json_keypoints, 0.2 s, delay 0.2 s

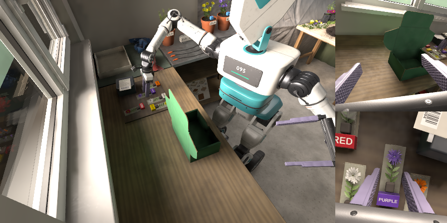R 437 -474 28, 21 -7 -97, -31 -95 0, 49. L 363 333 254, 62 -72 -31, -63 -69 35, 128. Base. Camera 848 373 818, -38 -57 -73, -77 63 -10
{"right": {"points": [411.4, -465.6, 145.3, 447.4, -441.3, 28.2, 426.0, -506.8, 28.3]}, "left": {"points": [289.2, 419.5, 291.1, 316.9, 281.8, 279.9, 409.9, 384.3, 227.5]}, "base": [0.0, 0.0, 0.000]}

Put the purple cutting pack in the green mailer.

{"right": {"points": [411.5, -465.1, 151.7, 446.6, -443.9, 34.7, 427.2, -503.4, 34.8]}}
